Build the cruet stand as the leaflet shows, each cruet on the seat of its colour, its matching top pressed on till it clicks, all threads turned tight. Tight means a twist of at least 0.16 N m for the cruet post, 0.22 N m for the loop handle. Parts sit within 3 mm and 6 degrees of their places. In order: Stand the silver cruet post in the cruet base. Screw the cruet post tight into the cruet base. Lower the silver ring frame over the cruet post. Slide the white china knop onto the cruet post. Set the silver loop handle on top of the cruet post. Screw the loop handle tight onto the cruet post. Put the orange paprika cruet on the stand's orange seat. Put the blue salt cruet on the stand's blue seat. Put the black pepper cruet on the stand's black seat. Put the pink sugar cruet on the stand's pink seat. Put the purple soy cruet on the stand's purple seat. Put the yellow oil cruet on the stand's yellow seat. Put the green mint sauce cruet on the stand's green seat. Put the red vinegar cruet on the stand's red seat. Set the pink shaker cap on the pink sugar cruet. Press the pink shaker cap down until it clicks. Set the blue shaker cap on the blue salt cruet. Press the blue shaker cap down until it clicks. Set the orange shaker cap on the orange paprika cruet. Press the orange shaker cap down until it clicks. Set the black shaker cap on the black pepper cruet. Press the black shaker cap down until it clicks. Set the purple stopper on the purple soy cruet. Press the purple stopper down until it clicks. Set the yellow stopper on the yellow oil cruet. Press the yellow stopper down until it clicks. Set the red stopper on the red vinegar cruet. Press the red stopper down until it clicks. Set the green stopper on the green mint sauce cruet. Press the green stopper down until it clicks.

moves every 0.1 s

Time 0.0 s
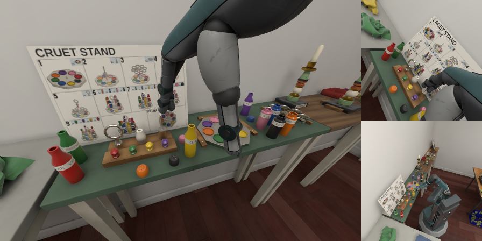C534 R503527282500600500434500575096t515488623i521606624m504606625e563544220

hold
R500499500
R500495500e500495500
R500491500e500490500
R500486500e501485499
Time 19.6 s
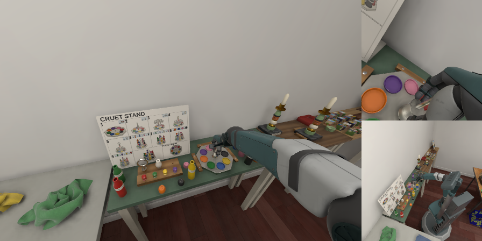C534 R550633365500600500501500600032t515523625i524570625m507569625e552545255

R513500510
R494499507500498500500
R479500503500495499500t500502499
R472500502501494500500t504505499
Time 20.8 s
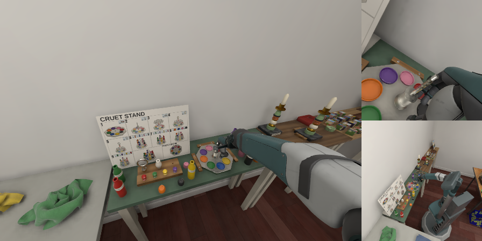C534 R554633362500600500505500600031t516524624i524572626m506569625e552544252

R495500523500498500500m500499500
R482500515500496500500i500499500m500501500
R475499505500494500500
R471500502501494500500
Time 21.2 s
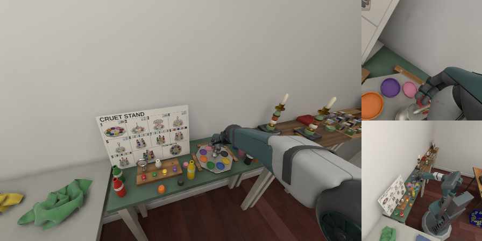C534 R547633367500600499499501600039t508515624i523569625m506569625e551546258

R474500495501495500500t509507500
R485500481t507511499
R502499477500500500500t502505500
R518499488500504500500t499501500
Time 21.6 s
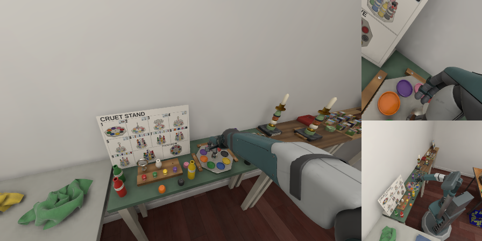C534 R543633361500600501496499600031t517525624i524569625m507574626e551544252

R529501498500507500500m500499500
R537501496499508500500t499499500m499493499
R529501501499506500500m499491498
R513501516i498490499m500496499
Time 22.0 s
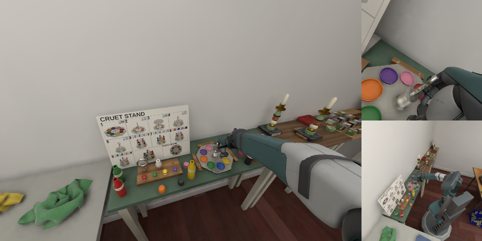C534 R554633361500600500505500600032t515524624i524574626m506570625e552544252

R495500523500499500500i499493499m500500499
R483500515500496500500i500499499m500501500
R475499505500494500500i500501500
R470500502500494500500m500501501
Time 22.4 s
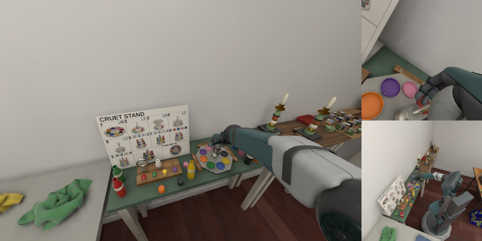C534 R546633367500600499499501600039t508516625i524569625m506569625e551546258

R474500495501495500500t509507500
R486500481501497500500t508511499
R502499477500500500500t502504500
R517499488500504500500
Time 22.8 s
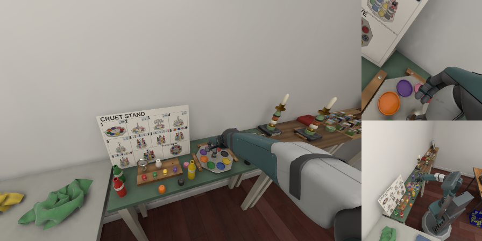C534 R543633361500600501496500600032t517525624i524570625m507573626e551544252

R529501498500507500500t498499500
R537501496499508500500m499494498
R529501501499506500500m499491498
R513501516i498490499
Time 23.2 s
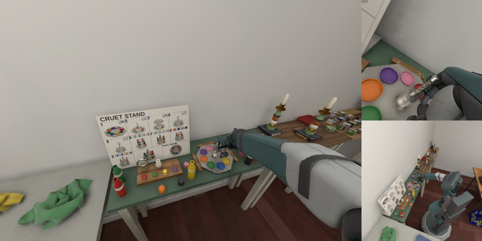C534 R554633362500600500505500600032t515524624i524572626m507569625e552544252

R496500523500499500500i499493499m500499500
R483500515500496500500i500498499m500501500
R475499505500494500500i500501500
R470500502500494500500t505502500
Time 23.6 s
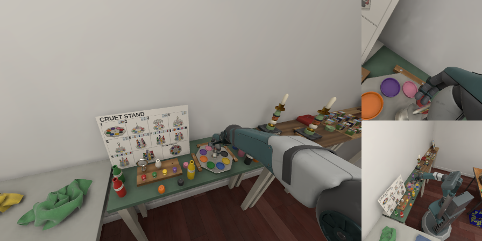C534 R547633367500600499499501600039t507516624i524569625m506569625e551546258

R474500495501495500500t510507500
R485500481t509511499
R502499477t502505500
R517499488500504500500t499501500
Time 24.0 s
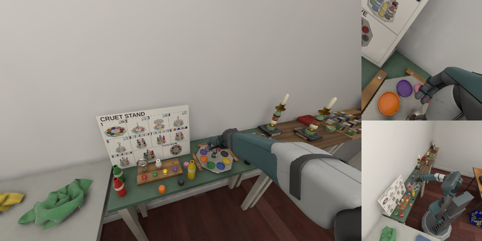C534 R543633361501600501496499600031t517525624i523570625m507573626e551544252

R529501497499507500500t498499500
R537501496499508500500
R530501501499506500500t499499500m498491498
R513501516i498490498m499496499
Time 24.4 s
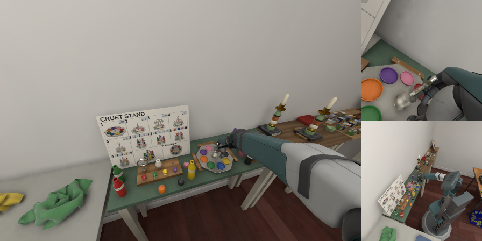C534 R554633362500600500505500600032t515524624i524572626m506569625e552544252

R495501523500499500500m500499500
R482500515500496500500i500499500m501501501
R475499505501494500500
R471499502501494500500t505502500m500501500
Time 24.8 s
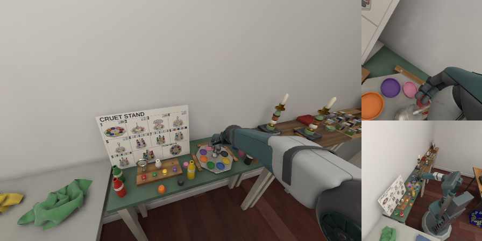C534 R547633367500600500499500600040t507515624i524570625m507570626e551546258

R474500495500495500500t509508500
R485500481t508512499
R502499477500501500500t503505500
R518499488500504500500t500501500
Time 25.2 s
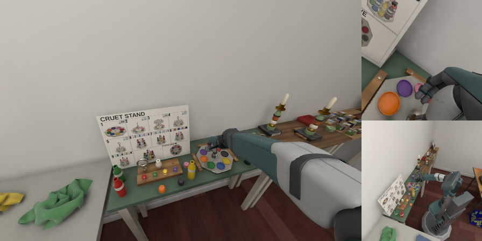C534 R543633361500600501497499600031t517525624i524570625m507574626e551544253

R529501498500506500500t498499500
R537501496500508500500m499493499
R529501501499507500500t499499500m499491498
R513501516499503500500i498490499m500496499
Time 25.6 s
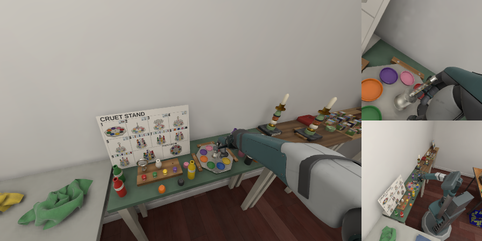C534 R554633362500600500506500600031t515524624i524572626m506569625e552544252

R495501523500498500500i499493499m500499500
R482500515500496500500i500499500m500501501
R481499505500496500500
Rm500501500
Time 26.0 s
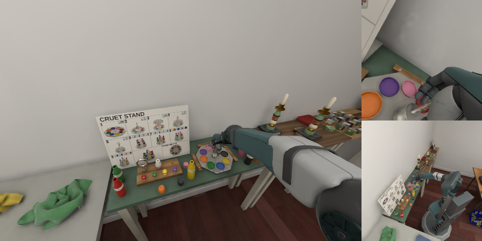C534 R548634367500600499501501600037t508517624i524569625m506569626e551546258

R495499501501499500500t509506500
Rt510510500
Rt510512499
R498500502t509514499
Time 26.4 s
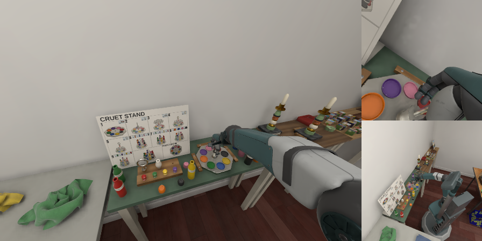C534 R548633367500600500500500600039t514515625i524569625m506570625e551546257

R488500503500498500500t508516498
R479500501500496500500t506517498
R483500488500496500500t503517497
R495500475500499500500t498504499
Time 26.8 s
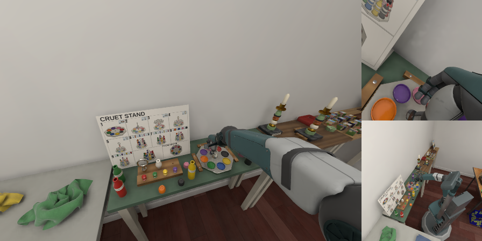C534 R542633364500600500495500600023t520532623i524569625m506570625e551545256

R511499481500503500500t496495501
R524500495500506500500t495492501
R533501498500507500500
R534501496500507500500m498491498
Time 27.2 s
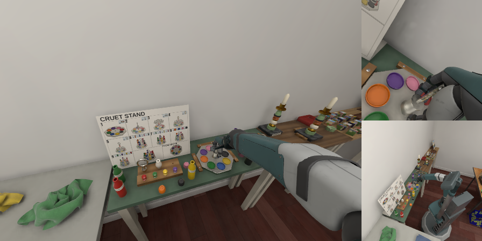C534 R551633361500600501503499600035t516525624i526578626m507572626e552544251

R521501508m499493498
R504501522499501500500i498490499m500498500
R488500521499497500500i499496499m500501500
R478500509500495500500i500499500
